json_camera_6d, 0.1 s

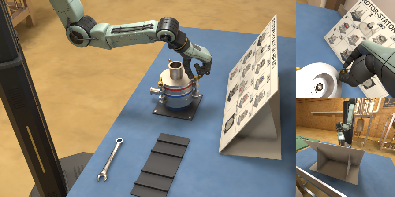R 187 -94 1613, 1 76 65, 98 -15 16, 9, tips 20 36 148, 21 76 150, 8 53 90, -13 48 80. Base. Camera 1110, -9 -78 -62
{"arm": {"position": [0.187, -0.094, 1.613], "rotation": [-0.214, -0.631, 0.746, 0.977, -0.147, 0.156], "gripper": 0.009, "thumb": [0.020, 0.036, 0.148], "index": [0.021, 0.076, 0.150], "middle": [0.008, 0.053, 0.090], "ring": [-0.013, 0.048, 0.080]}, "base": [0.000, 0.000, 0.000]}

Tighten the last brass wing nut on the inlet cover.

{"arm": {"position": [0.187, -0.092, 1.612], "rotation": [-0.211, -0.631, 0.747, 0.977, -0.146, 0.152], "gripper": 0.009, "thumb": [0.020, 0.036, 0.148], "index": [0.021, 0.076, 0.150], "middle": [0.008, 0.052, 0.090], "ring": [-0.013, 0.048, 0.080]}, "base": [0.000, 0.000, 0.000]}
